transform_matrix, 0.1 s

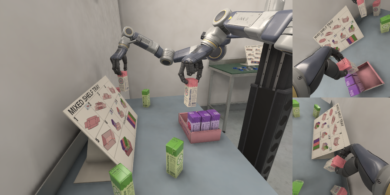R 584 -422 1142, 0 0 -100, 82 57 0, 34, tips 16 19 124, 24 68 125, 6 68 125, -10 42 56, -22 42 51. L 373 -67 1134, 0 0 -100, -95 31 0, 34, tips 16 -19 125, 24 -68 126, 6 -67 125, -10 -43 56, -22 -42 51. Base. Camera 754 389 1293, -34 -87 -37, -92 39 -7
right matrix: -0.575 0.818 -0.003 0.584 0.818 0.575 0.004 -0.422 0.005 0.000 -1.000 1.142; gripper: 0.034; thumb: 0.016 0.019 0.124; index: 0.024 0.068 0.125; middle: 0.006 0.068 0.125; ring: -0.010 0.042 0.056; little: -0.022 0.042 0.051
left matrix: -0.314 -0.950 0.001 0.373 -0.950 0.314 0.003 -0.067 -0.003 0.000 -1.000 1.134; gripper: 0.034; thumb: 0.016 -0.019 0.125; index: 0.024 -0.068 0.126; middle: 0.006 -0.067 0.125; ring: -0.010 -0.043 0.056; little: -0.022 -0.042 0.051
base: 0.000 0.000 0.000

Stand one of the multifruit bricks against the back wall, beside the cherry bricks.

right matrix: -0.575 0.818 -0.003 0.584 0.818 0.575 0.004 -0.422 0.005 0.000 -1.000 1.143; gripper: 0.019; thumb: 0.016 0.031 0.122; index: 0.023 0.063 0.124; middle: 0.006 0.063 0.123; ring: -0.010 0.042 0.057
left matrix: -0.313 -0.950 0.001 0.373 -0.950 0.313 0.002 -0.067 -0.003 0.000 -1.000 1.135; gripper: 0.019; thumb: 0.016 -0.032 0.123; index: 0.023 -0.063 0.125; middle: 0.006 -0.060 0.123; ring: -0.010 -0.042 0.056
